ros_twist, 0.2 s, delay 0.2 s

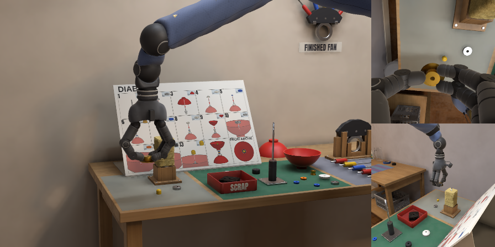R 879 150 110, 1 0 -100, -51 -86 0, 17, tips 0 -24 158, 15 15 160, -15 16 160. Camera -182 1271 487, 62 -76 -17, -77 -63 -1

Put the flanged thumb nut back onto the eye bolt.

twist: {linear: {x: 0.057, y: -0.190, z: 0.131}, angular: {x: -0.01, y: 0.02, z: 1.29}}
gripper: {position: 0.002}
thumb: {thumb_x: 0.000, thumb_y: 0.000, thumb_z: 0.000}
index: {index_x: 0.000, index_y: 0.000, index_z: 0.000}
middle: {middle_x: 0.000, middle_y: 0.000, middle_z: 0.000}
